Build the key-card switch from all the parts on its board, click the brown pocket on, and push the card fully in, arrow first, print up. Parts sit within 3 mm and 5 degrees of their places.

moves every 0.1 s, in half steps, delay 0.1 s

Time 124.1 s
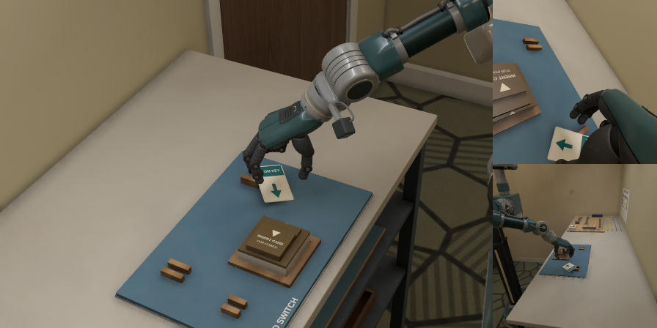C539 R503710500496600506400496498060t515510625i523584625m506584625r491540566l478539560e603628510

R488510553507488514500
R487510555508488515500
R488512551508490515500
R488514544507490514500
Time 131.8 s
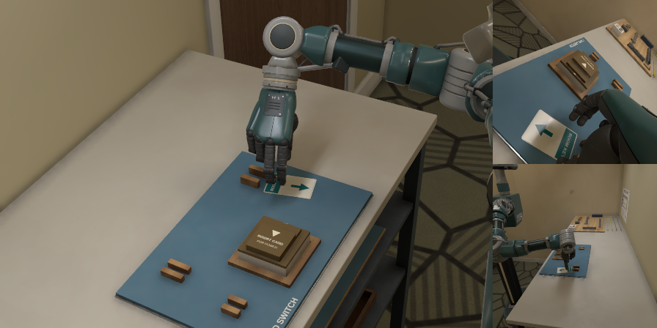C539 R503716511500600500472500404051t515514625i523580626m506580625r490540566l478539560e582674509

R497516495499498502500
R497520495
R499522496
R501516496
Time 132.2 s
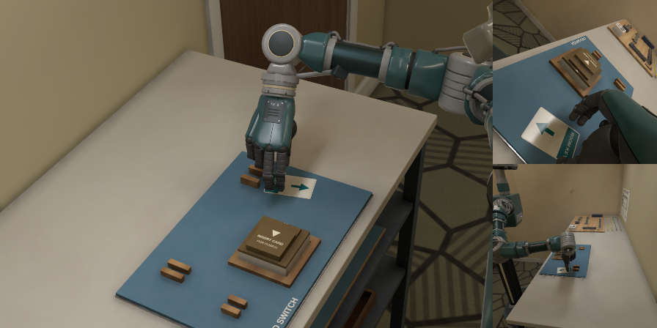C539 R502720511499600500473500404051t515514625i523580626m506580625r490540566l478539560e582676508

R502510499
R502506499
hold
hold
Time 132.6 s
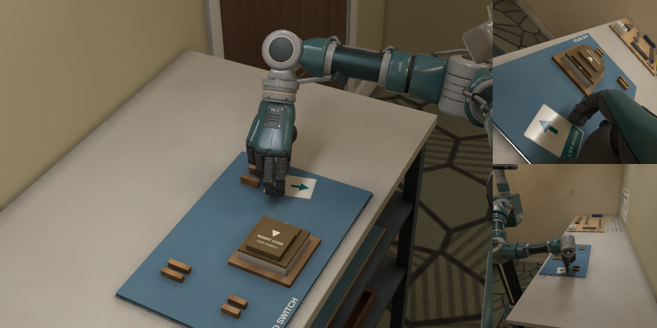C539 R503722511499600500473500404051t515514625i523580626m506580625r490540566l478539560e582677508

hold
hold
R501500498
hold
R501502496
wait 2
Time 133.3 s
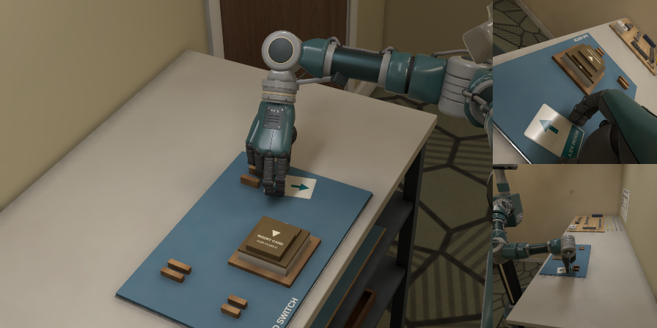C539 R502723511499600500473500404051t515514625i523580626m506580625r490540566l478539560e582677508

R501500498
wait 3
Rt500506500i500494500m500494500
Rt500512500i500489500m500489500
Rt500509500i500492500m500491500
R503502497t500504499i500499499m500499499r500500499l501500499
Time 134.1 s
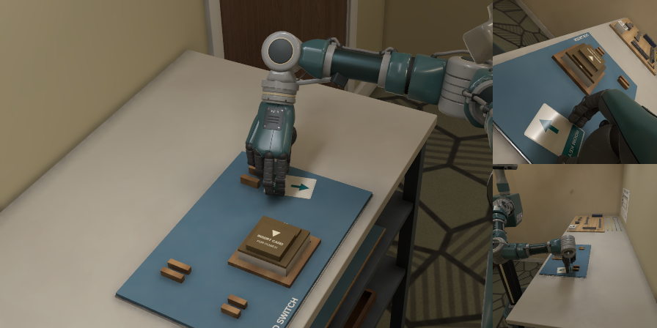C539 R502723511499600500473500404042t515517625i523574626m506575625r490540566l478539560e581677508

R503502497t500502499i500501499m500500499r500500498l501501498
Ri500501500r500500497
R501500498t500502500i500499500m500498500l500500498
Rt500502500r500501498l500500498
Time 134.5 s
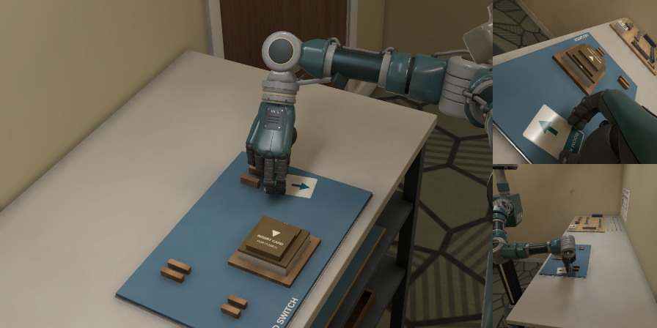C539 R503723511499600500473500404036t515522624i523572625m506573625r490540564l479540558e582677508

R501498496
Ri500499500
hold
Rt500501500i500499500
hold
Rt500501500
Rt500501500i500499500m500499500
hold
R502498499t500499500i500501500m500501500r500500501l500500501
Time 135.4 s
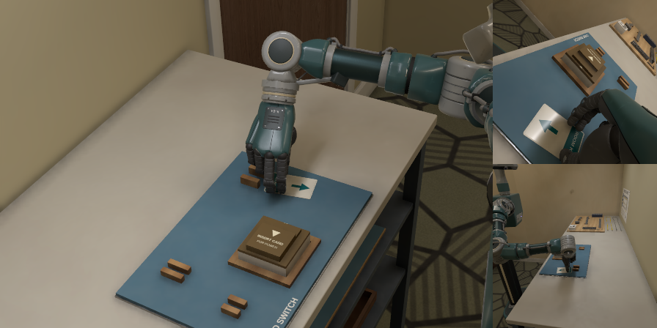C539 R502723511499600500473500404031t515524624i523570625m506570625r490541563l479540556e582677508

R502496499t500495500i500505500m500505500r500500502l500500502
R502494499500504500500t500493500i500507500m500507500r500499503l500499502
R504494501501508502500t500494500r500500502l500500502
Rr500500502
R504500499500502500500r500500501
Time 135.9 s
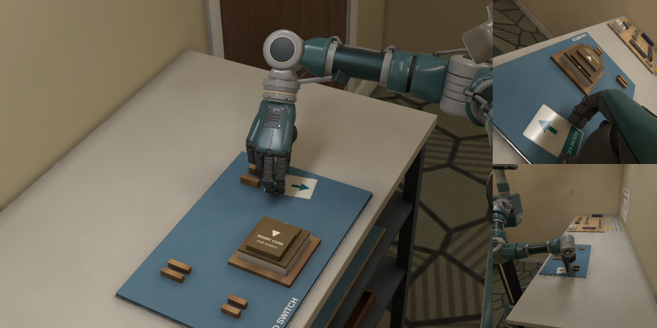C539 R503722511499600500470500405043t515518624i523576625m506577625r490540565l478539559e583676508

hold
hold
hold
hold
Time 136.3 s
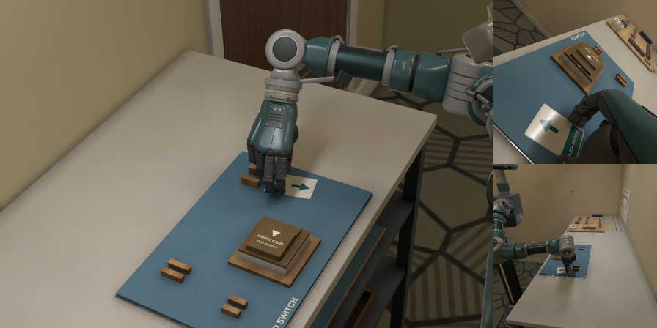C539 R503722511499600500469500405045t515517624i523577625m506577625r490540566l478539559e583676508

hold
R501502496
hold
R501504498
R501502498
R501502498
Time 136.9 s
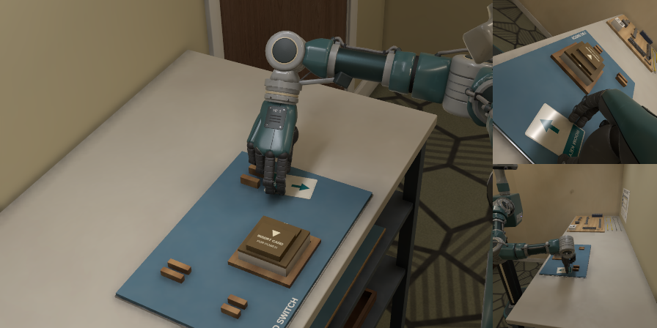C539 R503723511499600500469500405045t515517624i523577625m506577625r490540566l478539559e583676508

R501504496
hold
R502502499
R502502499
hold
Rt500499501
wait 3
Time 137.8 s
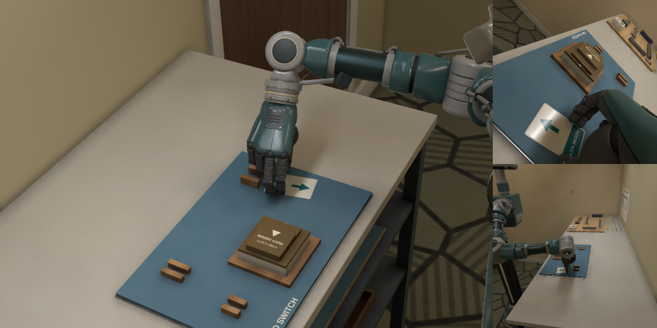C539 R503723511499600500469500405045t515517625i523577625m506577625r490540566l478539559e583676508

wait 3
R501502498t500498500
R501502498499500498500
hold
Rt500498499
hold
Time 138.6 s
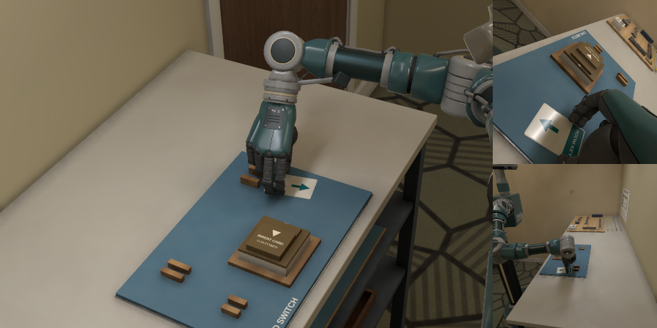C539 R503723511500600500469500405046t515517625i523577625m506577625r490540566l478539559e582677508

hold
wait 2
Ri501501501
R503500497498500499500t499499501
R502502499t499500501
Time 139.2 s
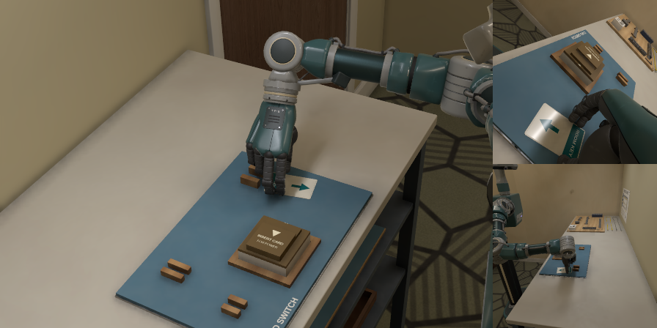C539 R503723511500600500469500405046t515516624i523577625m506577625r490540566l478539559e582677508

hold
hold
Rt500501500
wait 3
R501504496500500500500
Ri499499499
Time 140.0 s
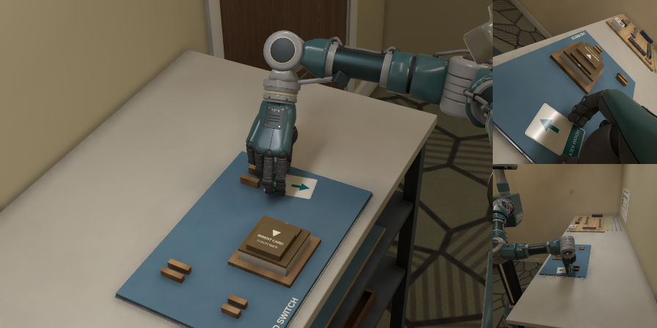C539 R503723512500600499469499405046t515516624i524578626m506577625r490540566l478539559e582677508

R501502496501500498500
hold
hold
R503502497
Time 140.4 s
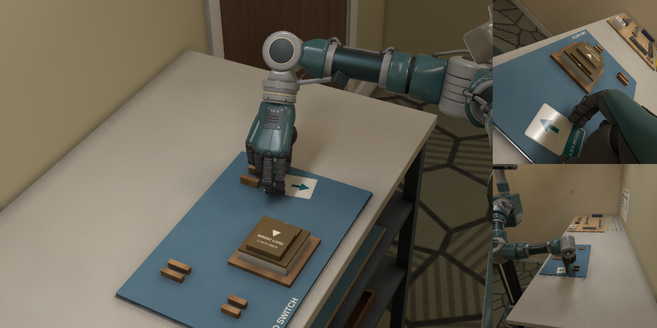C539 R503723512501600500469500405046t515516624i523577625m506577625r490540566l478539559e582677508

hold
hold
Rt501501500
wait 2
R501504496502500501500
hold
R503502497m500500501
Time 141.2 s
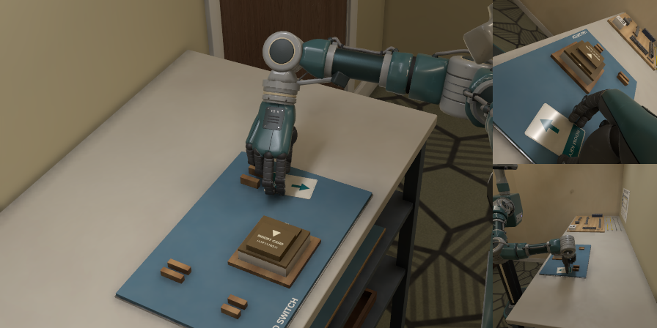C539 R503723511501600501469501405045t515516624i523576625m506577625r490540566l478539559e582677508

Ri501501501
hold
Rm500501501
R502504499
Rt500499500i500502500
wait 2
Rt500505500i500495500m500495500
Ri500495500
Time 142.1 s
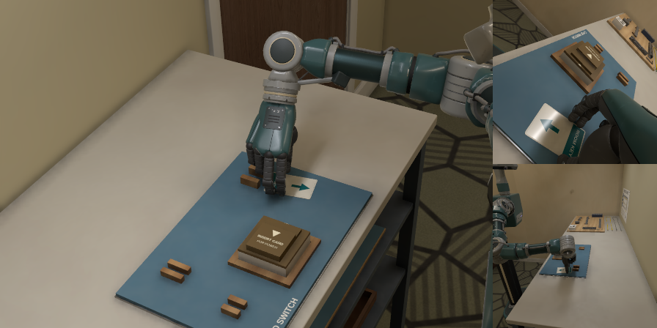C539 R503723511501600500469501405046t515516624i524578625m506577625r490540566l478539559e582677508

Rt500505500i500495500m500495500
R502502499t500504500i500495500m500495500
Rt500499500i500495500m500499500
Rt500501500i500498500
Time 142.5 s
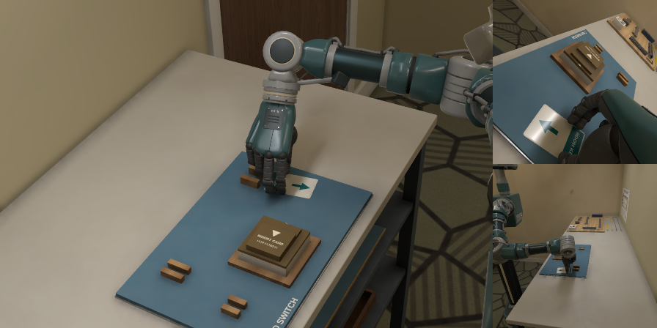C539 R503723511501600500469501405038t515520625i524573625m506574625r490540566l478539559e582677508

Rt500503499m500499499r500500499l501500499
Rr500500497l501500498
hold
Rr500500497l500500498
Rm500498500
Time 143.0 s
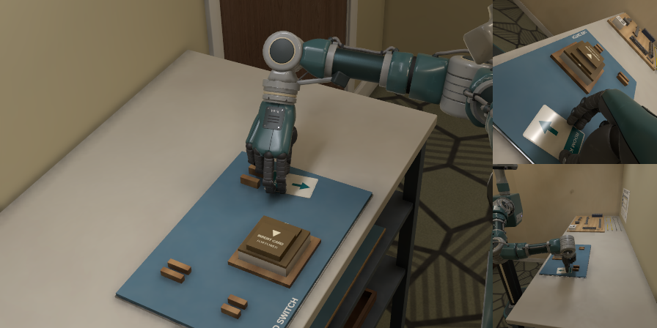C539 R503723511501600501469501405035t515522624i524571626m506573625r490540564l479539558e582677508

Rt500501500
hold
Rt500501500i500498500
Rm500499500
Rt500501500
hold
R501498498
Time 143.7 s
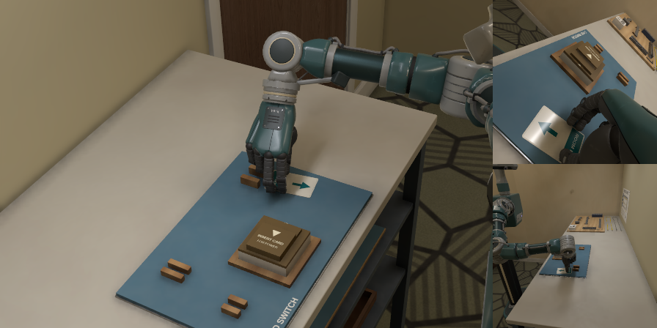C539 R503723511501600500469501405033t515523624i524571626m506571625r490540562l479539556e582677508

R502496499t500498501i500502500m500502500r500500501l500500501
R502496499499504502500t500495501i500505500m500505500r500500502l500500502
R506496502498508501500t500494501i500506500l501499502
R505498503498508501500r500500502l500500502
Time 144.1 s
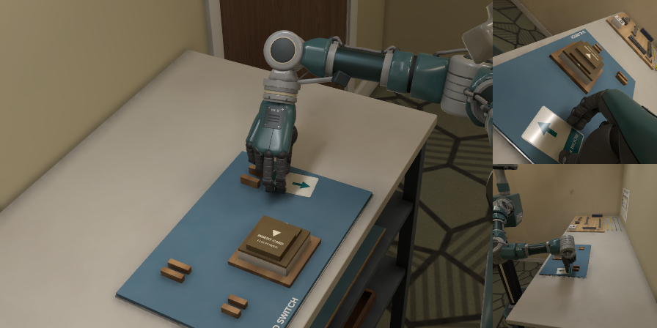C539 R503723512501600500468500405038t515521625i524574626m506574625r490540564l478539558e582676508

Rr500500502
R501500498l500500501
hold
hold
R501500496
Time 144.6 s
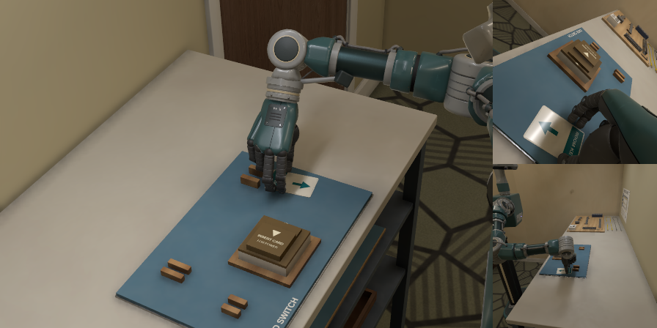C539 R503723512500600499465499406043t515518625i524576626m506576625r490540566l479539560e584676508

R501502496
R502504499
R502506499t500500499
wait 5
Ri499500500
Rt499499501
hold
hold
Rt500504500i500495500m500496500
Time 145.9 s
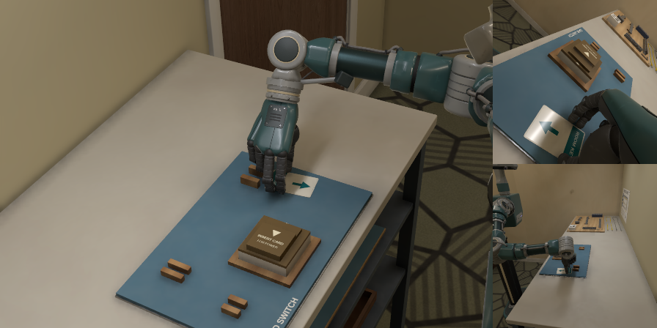C539 R503723512500600499465500406043t515518624i523576625m506576625r490540566l479539560e584676508

Rt500505500
Ri501495500m500496500
R501504496t500505500i501497500m500496500
Rt500503500i500499500m500499500r500500499
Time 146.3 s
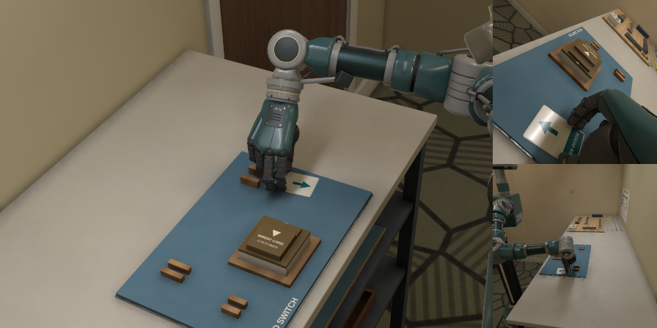C539 R503723512500600500465500406038t515519625i524571626m506573625r490540566l479539560e584676508

Rt500503499r500500498l500500498
Rr500500497
Rl501501498
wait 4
R501500496
R501498496
R503494497r500501499l500500499
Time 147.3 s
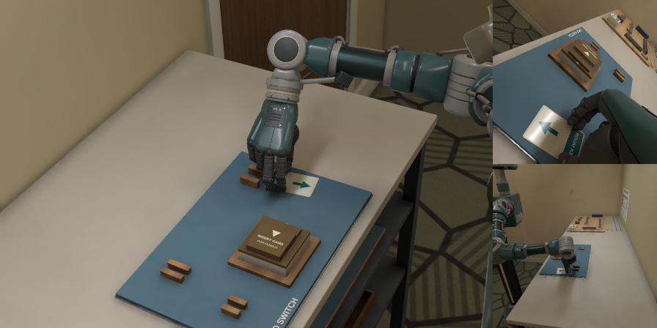C539 R503723512500600499465499406038t515519624i523571625m506573625r490540563l479540557e583676508

R503486497
R502482499
R501480498
R501480498
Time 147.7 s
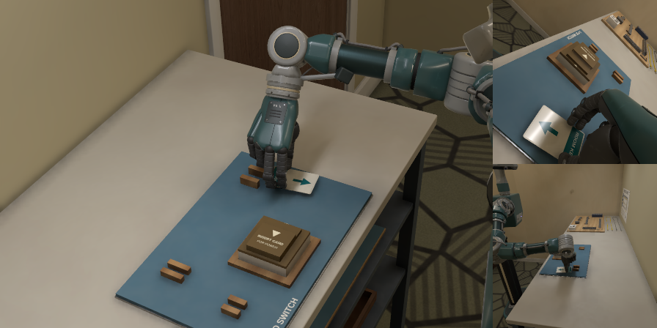C539 R503721512500600499465499406038t515519624i523571626m506573625r490541562l479540556e584676508

R501480498
R502482499
R502484499
R501488496
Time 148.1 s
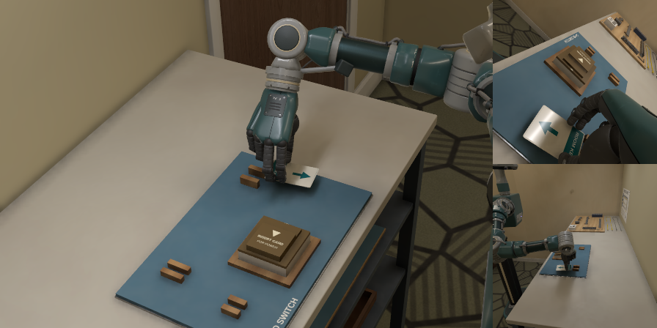C539 R503717512500600499465499406038t515519624i523571626m506573625r490541562l479540556e584674509

R501492496
hold
hold
hold
R499492498500504500500
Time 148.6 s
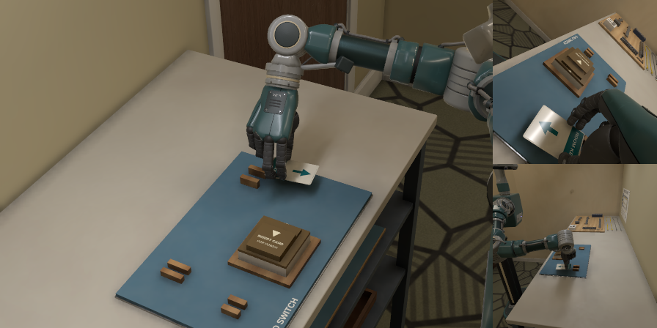C539 R503716512500600499465499406038t515519624i523571626m506573625r490541562l479540556e584674509

R496484499500508500500
R493478496500516500500
R489478493500526500500
R489482489500532500500
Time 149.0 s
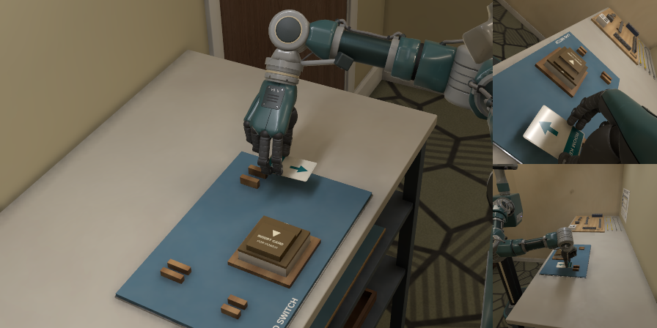C539 R502713512500600499457499410038t515519624i523571626m506573625r490541562l479540556e584673509

R489488489500534500500
R487492486500534500500
R487494486502534501500
R490496485502534501500
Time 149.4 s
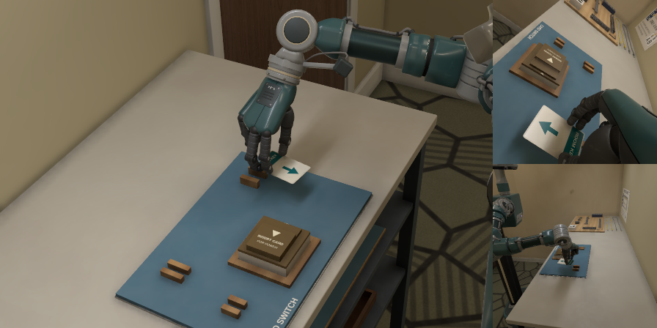C539 R499710510500600499436499423038t515519624i523571626m506573625r490541562l479540556e589671510

R490496485500534500500
R490494485499534502500
R492496483501534502500
R498496483502534501500
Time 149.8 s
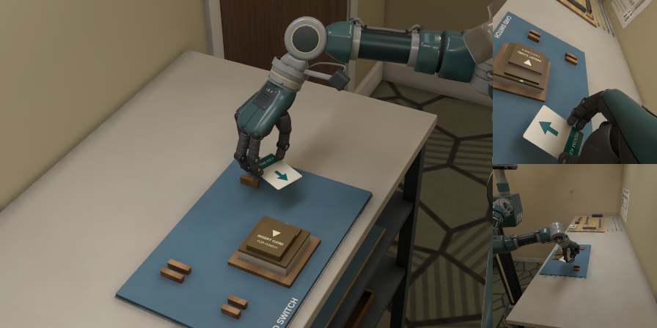C539 R497710508500600499419499441038t515519624i523571626m506573625r490541562l479540556e593668510

R500496484502534501500e526458505
R503496482500534500500e526450505
R506498479500534500500
R508498479502536501500
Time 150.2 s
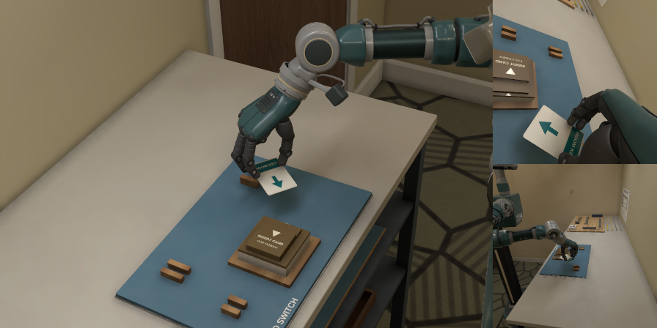C539 R497709505500600500407500463038t515519624i523571626m506573625r490541562l479540556e599659511

R510498478501534502500
R513498475501534502500
R515498475502534501500
R519500474502534501500
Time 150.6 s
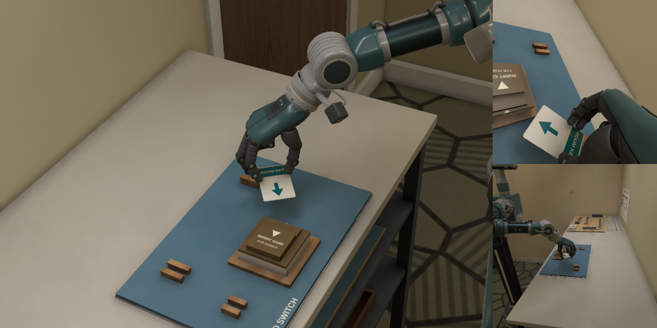C539 R499709501499600502401499487038t515519624i523571626m506573625r490541562l479540556e602643512

R521500475502536501500
R522498473502536501500
R522498473502536501500
R523500475502534501500
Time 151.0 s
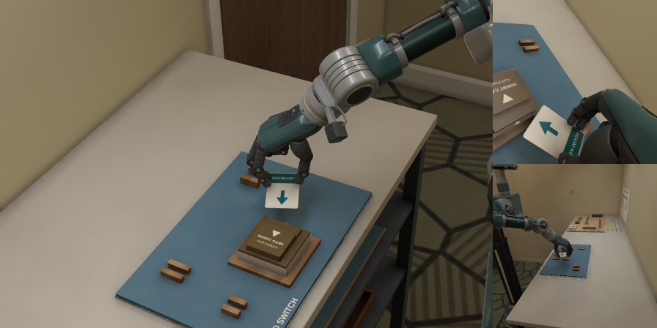C539 R503709496500600504401499511038t515519624i523571626m506573625r490541562l479540556e603632510

R523500477502534501500
R521500477502532501500
R516502478502530499500
R510508484501518498500
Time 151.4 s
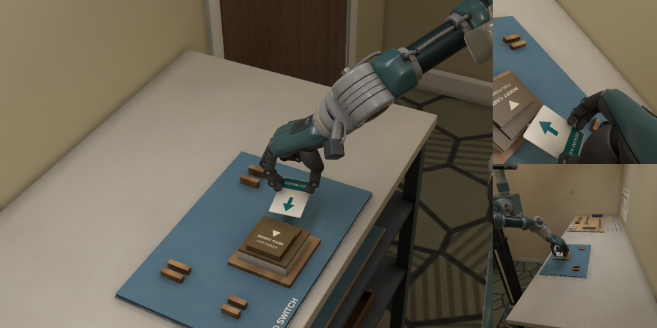C539 R508709491500600505406498534038t515519624i523571626m506573625r490541562l479540556e604633510

R504512493500508500500
R502510499
hold
hold
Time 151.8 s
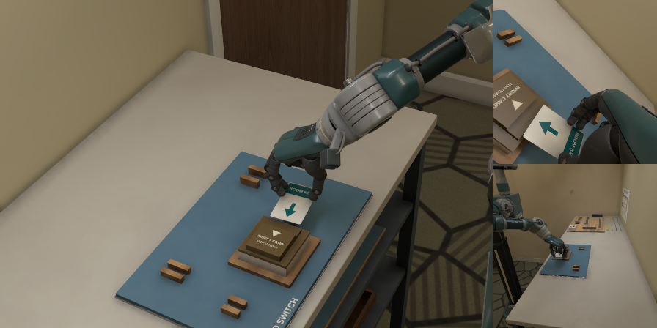C539 R509711490501600505408499540038t515519624i523571626m506573625r490541562l479540556e603638511

hold
R496502491501500498500
R494506484
R493508481
R493506481
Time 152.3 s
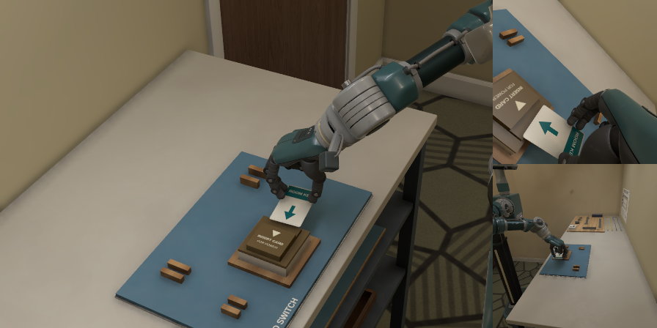C539 R508712489502600505408499540038t515519624i523571626m506573625r490541562l479540556e603643511

R492504483
R493502486
R494500492
R495498497
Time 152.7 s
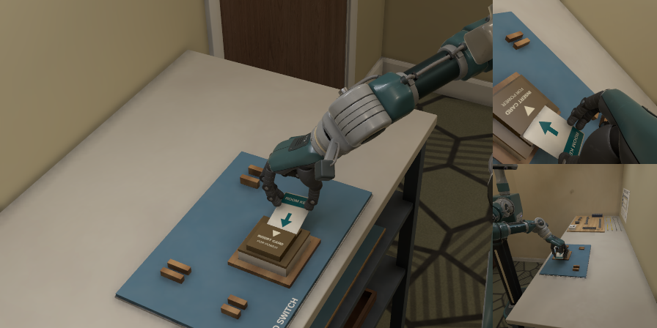C539 R507713486502600505408499540038t515519624i523571626m506573625r490541562l479540556e602651512

R495498495500504500500
R499500489498510501500
R500500484495512503500t500503500i500499500m500498500
R501500482495512503500t500502500
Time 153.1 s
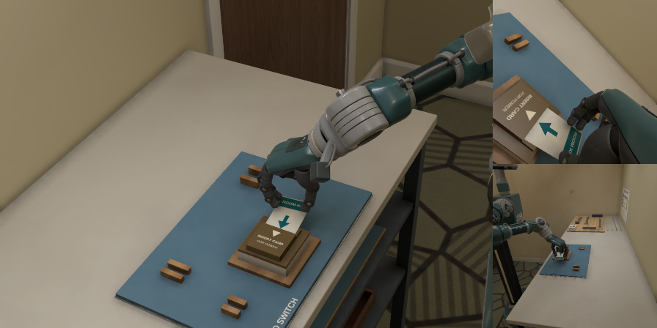C539 R506713485502600504410500543035t515521624i523571625m506572625r490541562l479540556e601656511

R500500485t500500501i500499500m500498500r500499504l500499503
R500500492498502501500t500501501i500498500
R501500496t500502500m500498500r500500501l500500501
R501500496500500500500t500501500i500499500m500499500r500500501l500500501
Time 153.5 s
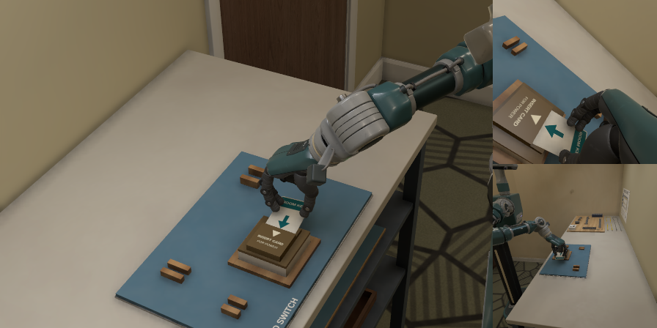C539 R505713483500600501412500548033t515522625i523569625m506570625r490540565l479539559e600659511

Rt500501500i500501500
R501498498
hold
hold
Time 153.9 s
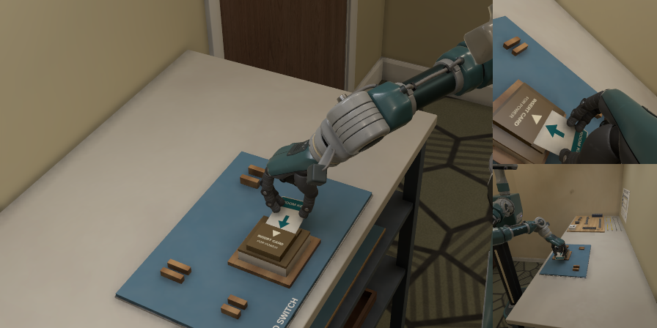C539 R506714483500600501412500548031t515524625i523569625m506569625r490540566l478539559e600659511

R499498502t500499500i500501500m500501500
R500496508t500494500i500506500m500507500
R499494518t500488500i500512500m500512500
R498492524498498499500t500485500i500515500m500515500
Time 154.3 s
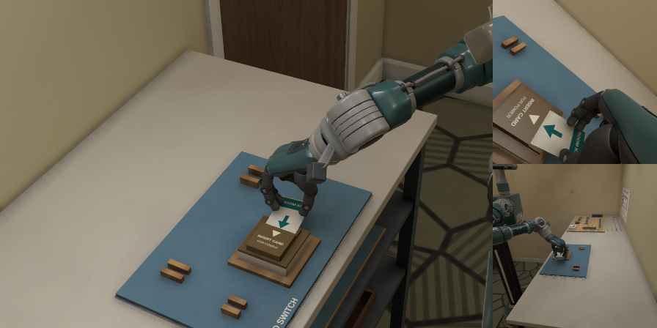C539 R506713484500600501412500548034t515522625i523571626m506571625r490540566l478539560e600657511

R496494530
R496496532
R495498534
R494498536
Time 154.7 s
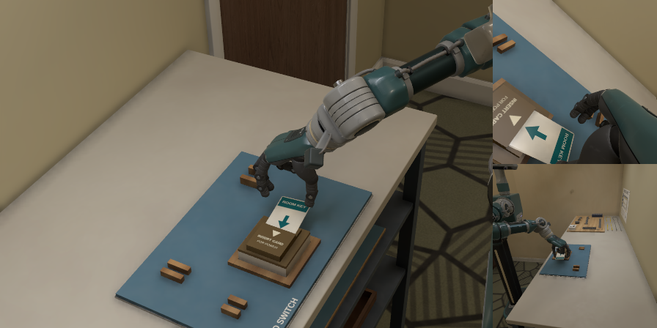C539 R505712490501600500412500547063t515508625i523586626m506586625r490540566l478539560e602650512

R493504533
R492508529
R494516515
R495518505
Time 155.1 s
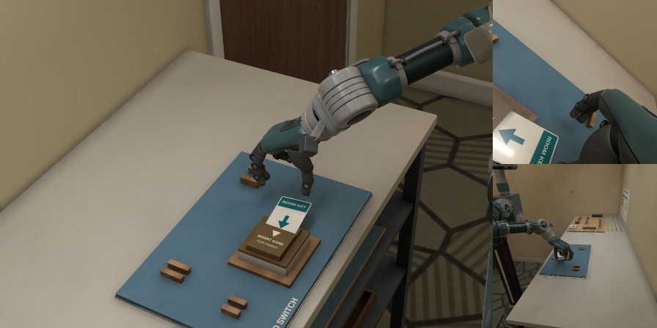C539 R503713498501600500412500547063t515508625i523586626m506586625r490540566l478539560e602646512

R496516499
R498510499
hold
R501500496
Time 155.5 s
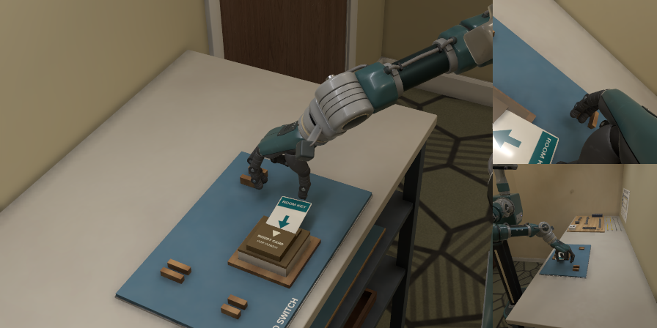C539 R503717499501600500412500547063t515508625i523586626m506586625r490540566l478539560e602650512

hold
hold
hold
R499500496
R498500493
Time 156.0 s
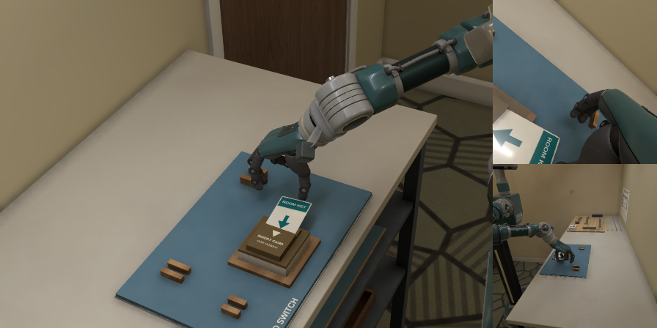C539 R503717499501600500412500547063t515508625i523586626m506586625r490540566l478539560e602650512

R498498491
R499498489500498500500
R499498489
R499498487
